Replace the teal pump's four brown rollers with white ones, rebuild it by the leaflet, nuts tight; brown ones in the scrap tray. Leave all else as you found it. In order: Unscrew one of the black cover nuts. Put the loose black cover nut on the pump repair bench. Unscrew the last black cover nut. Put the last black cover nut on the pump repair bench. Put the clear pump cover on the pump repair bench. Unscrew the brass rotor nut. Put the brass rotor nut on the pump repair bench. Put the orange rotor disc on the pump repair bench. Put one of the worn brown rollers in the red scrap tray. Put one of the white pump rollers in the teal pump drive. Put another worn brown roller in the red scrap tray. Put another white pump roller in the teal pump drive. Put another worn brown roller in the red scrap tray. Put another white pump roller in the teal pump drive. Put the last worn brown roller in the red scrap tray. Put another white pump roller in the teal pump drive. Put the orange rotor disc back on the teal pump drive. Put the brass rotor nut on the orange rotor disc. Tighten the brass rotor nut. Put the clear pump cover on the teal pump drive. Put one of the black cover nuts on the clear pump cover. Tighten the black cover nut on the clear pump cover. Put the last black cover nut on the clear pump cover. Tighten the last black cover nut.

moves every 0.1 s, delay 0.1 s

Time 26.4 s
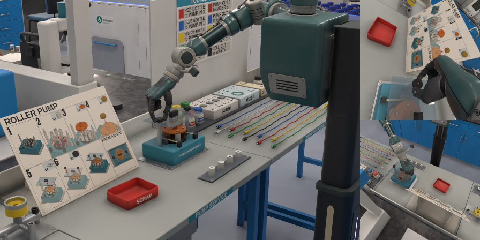C520 R482656682500600500417500444010t516529624i515564625m507545563r490542556l478542551e570569721

R501501498499465500500e500553497
R501501499499455499500
R501501498500445499500
R500501498500440499500
R500500498499439499500
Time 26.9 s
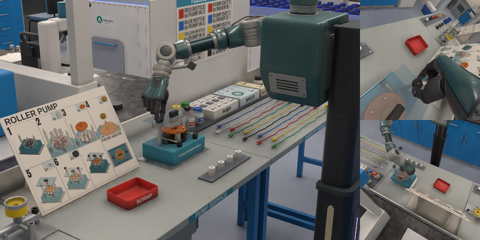C520 R482656682499600501477500403010t516529624i515564625m507545563r490542556l478542551e565589718

R501500498499439499500e446500461
R501500499500443499500t499510498i502491498
R501499499501455499500t499502500i500498500e461493467
Rt500499500i500501500
R501500499501512499500t499498500
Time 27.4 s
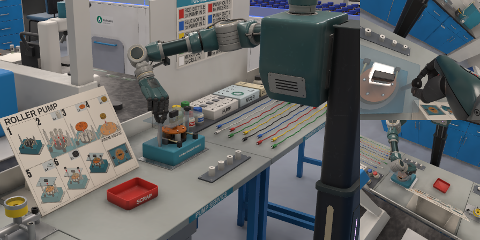C520 R482656682499600499563500422012t518528624i515565626m507545563r490542556l478542551e542589701

R502501499501542499500t499498500i500501500
R502501500500557499500t499498500i500502500e543503536
R502500499500560500500t500497500i500504500
R502499498500560500500i500503500e550495533
R501499498500558500500m500499502r500499501l500499501
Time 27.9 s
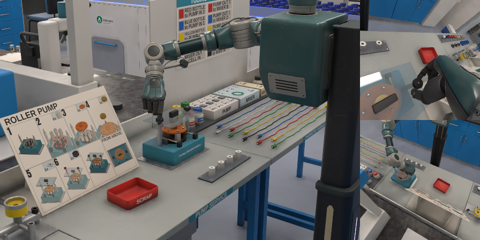C520 R482656682500600500482500402018t517524624i515569625m507545563r490542556l478542551e562590716

R500499498500553501500t499499500i500501500m500499506r500497503l501497503e535483520
R500499498500548501500m500498507r500499506l500499504
R500499498500541501500i500501500m500499507r500499505l500499503e513470508
R501499499500534501500t499500500m499500506l501500505
R500499499500528501500m500500502r500500502l501499504
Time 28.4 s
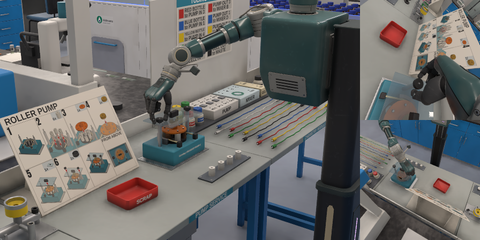C520 R482656682500600500421500438018t516523624i515570625m507543571r490540562l478540555e572581722

R501500498500526500500m500500502r500500502l501500504e492470496
R501499498500525500500m500501502r500500502l500500502
R501499498500527500500r500500502
R501500498500529500500r500500502
R500499499500531500500
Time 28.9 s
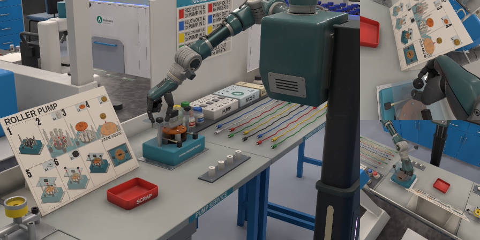C520 R482656682500600500402500479019t515523624i515570625m506544574r490540565l479539559e571569722

R499499499501534500500e497519500
R499499499501543500500
R499499498501552500500e476518489
R499500498501558500500e465517482
R499499498501559500500e460515477
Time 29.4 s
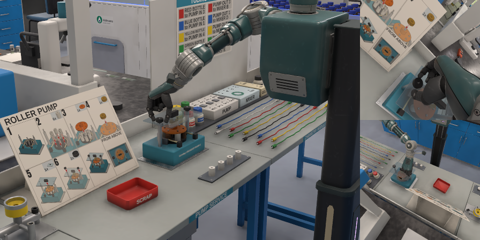C520 R482656682500600499413500549019t515523624i515570625m506544574r490540566l479539559e567578720

R500499498501560500500e458514473
R501499498501560500500
R501500498501560499500
R501500498501558499500t500503500i500497500e469521469
R501500498501549499500t500505500i500495500
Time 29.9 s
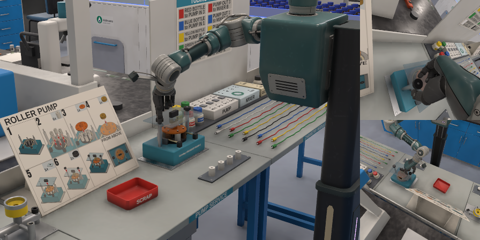C520 R482656682499600499497501600019t515523624i515570626m506544574r490540566l479539559e549587708

R501500498501538499500t500505500i500495500e480501479
R501500498500522499500t500505500i500495500
R500499499500509500500t500502499i500496499
Rt501507498i501491498m500500498r500500498l500500499
Rt501513496i502486495m500500497r500500497l501500497
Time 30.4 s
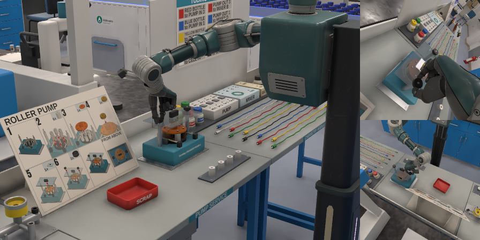C520 R482656682500600500542500591011t515528624i515566626m506544574r490540566l479539559e541589699

R500499498t501514496i502486495m500500497
Rt501516496i502485496m500500497r500500497l501501497
Rm500500497r500500497l501500498
Rt501515496i502485496m500500497l500500498
R500498498m500500497r500500497l500500498
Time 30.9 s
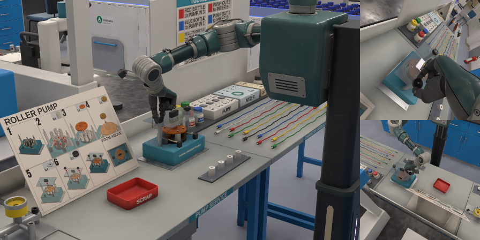C520 R482656682500600500542500591009t515530624i515565626m506544569r490540561l479540555e541589699

hold
R500499498m500500497r500501497l500501498
hold
Rm500500497l500501498
R500499498500488500500
R500499498500466500500m500501498r499501499l500501499e511484515
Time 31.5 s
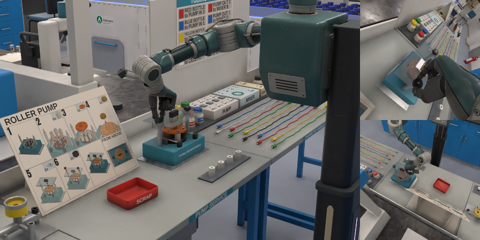C520 R482656682500600500541500591009t515530624i515565626m507544565r490541557l479541552e541589699

R500499498500448500500
R500499498500440499500
R500499498499440499500i503484495r500502499e534482530
R500499499499440500500e537481529
R500500498499440500500
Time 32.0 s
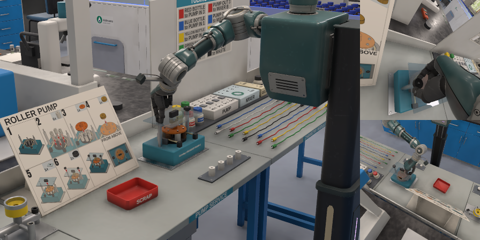C520 R482656682500600500454500589010t515530624i515565626m507545563r490542556l478542551e551581710

R501500498499440500500e541486525
R500499498499442500500
R501500498499445500500
R501500497499451500500e514475505
R500500497499462501500e501469498
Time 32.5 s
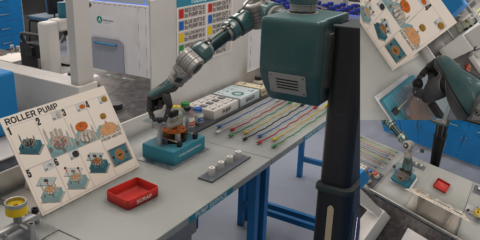C520 R482656682501600500400501502010t515530624i516565625m507545563r490543556l478542551e569570721

R500500498499473501500
R500499498499479500500
R500499498500480500500e492488494
R499499498500480500500e502507502
R500500498500479500500
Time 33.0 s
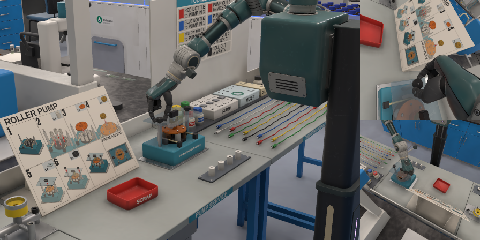C520 R482656682500600500408500462011t515529624i516563625m507545563r490543556l478542551e567562719

R500500497500474500500e515550512
R500500497500470500500e515558509
R501500498499468500500t502516495i501487496e509555503
R501500498500463500500e497550495
R501500498500453499500
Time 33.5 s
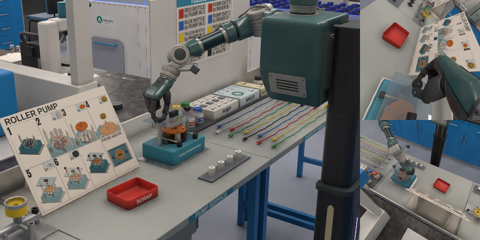C520 R482655682500600500432500426011t516528624i515563625m507545563r490543556l478542551e572580722

R500500498500444499500
R500499498499439499500
R500499498499438499500
R501499498500439499500e445498460
R501498498501445499500t499509498i501492498
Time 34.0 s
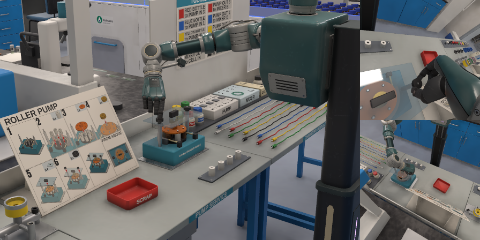C520 R482656682499600499532499405010t518529624i515563625m507545563r490543556l478542551e550592707

R500498498501458499500t499501500i500499500e465492468
R501499499501483499500t499499500i500501500
R501499499501519499500t499498500i500501500
R502500499501546500500t498498500i500502500e534503531
R502500500501558500500t499498500i500503500
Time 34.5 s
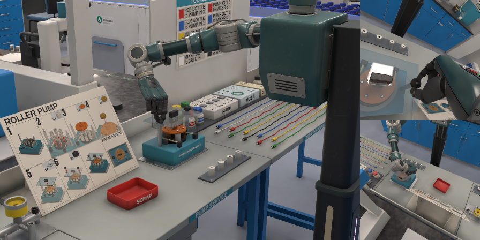C520 R481656681500600500546500411014t518526625i515565626m507545563r490543556l478542551e544590702

R502500499501559500500t500497500i500504500e548499535
R502500498500560500500
R501500498500557500500t499499500i500502500m500499505r500498504l500499501e546490526
R501499498500552501500t498500500m500500506r500499503l501498505
R500499499501547501500i500501500m500500506r500498507l500499504e522475513
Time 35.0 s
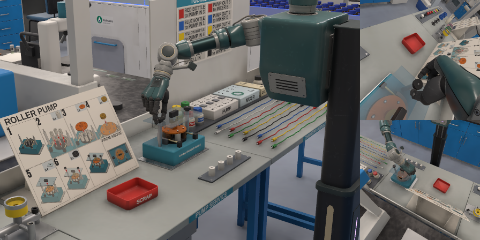C520 R482656682500600500451500413019t517523624i515569626m507544566r490542558l478541552e567589719

R501500499500541501500m500500503r500500504l500499503
R501499499500535501500t499500500m500500502r500500504l500500502e505469504
R501500498500531500500m499500502r500500502
R501499498500529500500r500500502l501500502e501490501
R501500497500531500500m500500502r500500502
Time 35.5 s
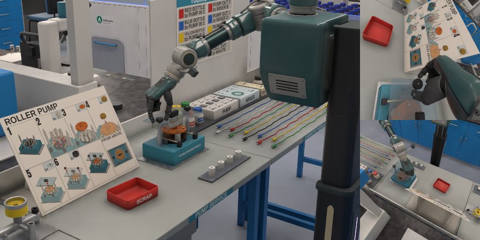C520 R482656682500600500409500459019t515523625i515570626m506544571r490541564l478540557e573575723

R501500499500533500500m500500502r500500502l500500502
R499499499501535501500r500499501
R499499499501539500500m500500502r500499501
R499500498501548500500
R499500499501555500500m500499501l501499501e473518487
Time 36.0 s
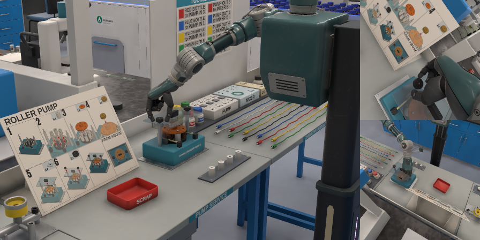C520 R482655682500600500402500518019t515523625i515570626m506544573r490540566l478540559e573581723

R499499498501559501500
R499498498501560500500e458515475
R500500498501560500500
R500500499502559499500e459516468
R502501498501559499500e460506467
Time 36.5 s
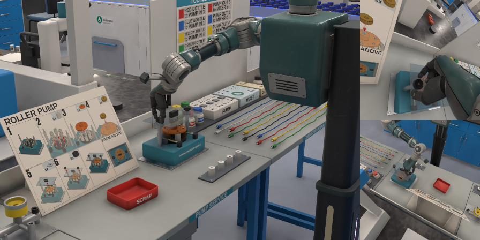C520 R481655682499600499463500593019t515523625i515570626m506543574r490540566l479539560e556590713

R501499498501556499500t500505500i500495500e464498469
R501498498501548499500i500494500e471492474
R501499498500534499500t500505500i500494500e479490481
R501499499500518499500t500501499i500497499
Rt500505499i500493498m500500499r500500499l500500499
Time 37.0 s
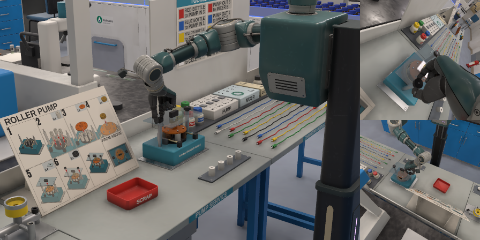C520 R482656682499600500540500592012t515528625i515567626m506543574r490540566l479539560e541589700

Rt500509497i501488496m500500497r500500497l500500497
Rt501514496i502485495l501500497
R500499497500498500500t501514496m500500497r500500497
R500499497500481500500m500500497r500500497l501501497
R500499498500459500500i502485496m500500497r500500497e514484518
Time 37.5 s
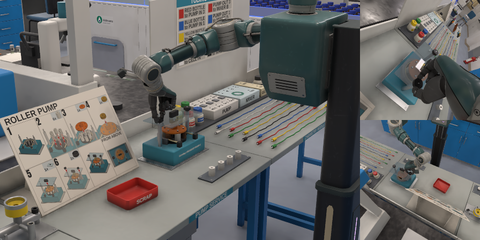C520 R482656682500600500540500592009t516530624i515565625m506543570r490540563l479539557e541589699

R501499498500444500500t500512497m500500497r500500497
R501499498499440500500m500500497r500500497l500500498e529477529
R501500498499440499500
R501500498499440499500m500500497r500501497l500500498
R501500498500439500500e541486527
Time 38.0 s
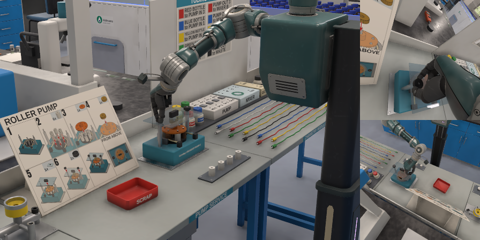C520 R482656682500600500449500586009t516530624i515565625m506544566r490540559l479540553e552580711

R501500499499439500500
R501500499499442500500t499513496m500501498r499501499l500501499
R501501499499446500500e523481510
R501501499499454501500e509471502
R500500499499466501500m500501500r500502499l500501499
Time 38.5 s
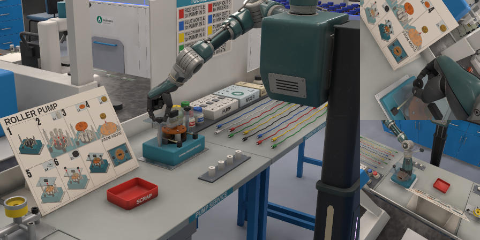C520 R482656681501600501400501504009t516530624i515564625m507544563r490541557l479541551e569572721

R500500499499475500500
R500500500499479500500
R500500500500480500500e494493496
R499500499500481500500
R499501499500478500500e515538512
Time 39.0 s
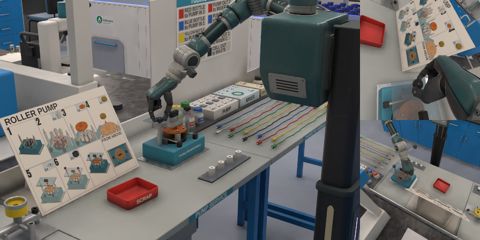C520 R482655681500600500407500463010t516529624i515564625m507545563r490543556l478542551e566560718

R500501499500473500500e517555513
R500501499500469500500e512558507
R500500499500467500500e504551500
R500500499500460500500e492549492
R500501499500450499500
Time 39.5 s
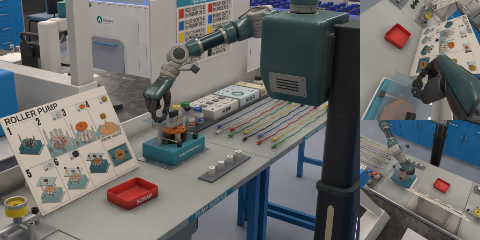C520 R482655682499600501442500419011t516528624i515563625m507545563r490543556l478542551e570586721

R500501499499442499500
R499500499499439499500
R499500499500439499500e446502463
R499500499500440499500t497513496i502489496e446493459
R499499499500449499500t498506499i501495499
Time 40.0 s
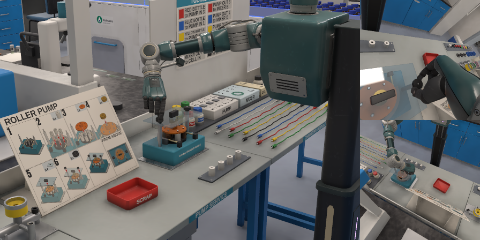C520 R482656682499600500528500404011t518528624i515563625m507545563r490543556l478542551e553592710

R499499498500463499500t499499500i500499500
R500499498501494499500t499498500i499500500
R501500498501528500500t498497500i500500499e519501519
R503500500501551500500t499498500i500502500
R504500501501559500500t500497500i500504500
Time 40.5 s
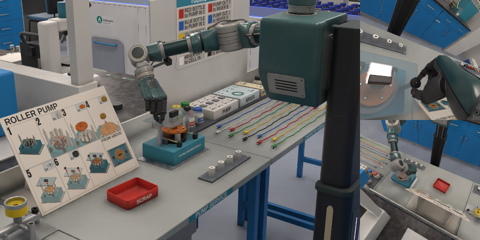C520 R481656681499600500542500409014t517525624i515565625m507545563r490543556l478542551e545591703

R503499499500560500500e550499535
R501500498500560500500t500499500i500503500m500499502r500499502l500499501
R500499498500556500500t499500500m500499505r500498504l500499503
R500499498500550501500t498500500m500500506r500499503l501498506e530481517
R500499499500545501500i500501500m500500506r500499506
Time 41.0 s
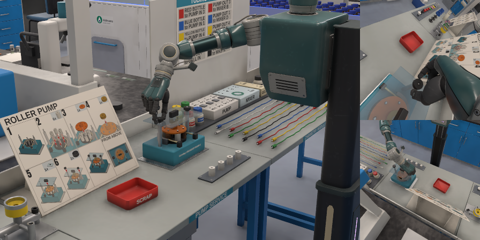C520 R482656682500600500440501420018t516523624i515569625m507544567r490541559l478540554e570586721

R501499499500539501500m500500502r500499505l500499502e511469507
R501500498500534501500m500500502r500499505l500500502
R501499498500530500500m500500502r500500502e501478501
R501500497500530500500r500500502l501499502e503498502
R501499498500532500500m500500502l500500502
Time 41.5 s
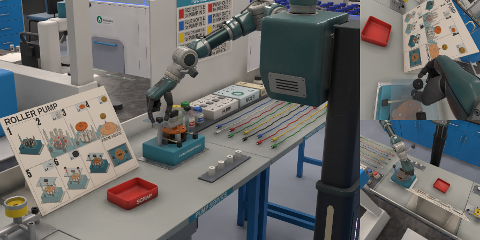C520 R482656681500600500406500466019t515523624i515570625m507544572r490540565l478539558e573575723

R500499499501534500500m500500502l500500502
R499499499501535500500
R499500498501541501500
R499500498501550501500m499499501e481519491
R499499498501557501500
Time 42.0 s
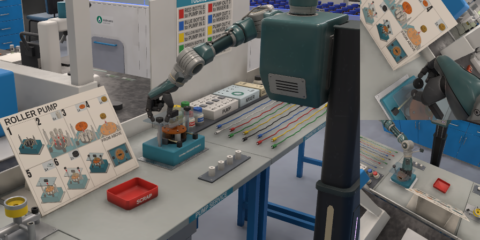C520 R482656682500600500403500524019t515523624i515570625m507544573r490540566l478539560e573582722

R499499498501559500500m500500501e460515478
R500500499501560500500
R500499499501560499500e458516470
R501500498501560499500e460515468
R501499498501559499500e460503467
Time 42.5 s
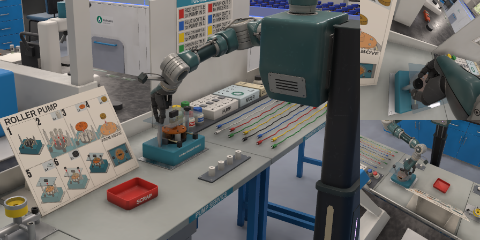C520 R482655682499600499469501595019t515523624i515570625m507544574r490540566l478539560e555590712

R501500498501553499500t500504500i500496500e467498471
R500499499501544499500e472490475
R501499498500529499500t500504500i500496500e481490483
R501498499500514500500t500504500i500501500
Ri500501500
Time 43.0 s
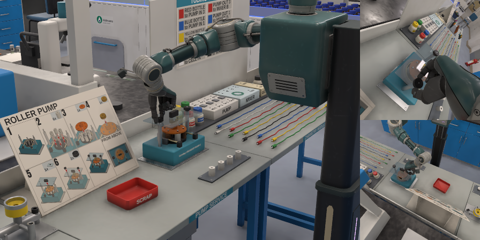C520 R482656682500600500541500591013t516527624i515568625m507544574r490540566l478539560e541589699

Rt500501500i500497500
Rt500505498i501491498m500500498r500500498l501500498
Rm500500497r500500497
Rt500506498m500500497l501501497
R500500498t500507499m500500497r500500497
R500500498m500500497r500500497l501500498
Rt500506499m500500497r500500497l500500498
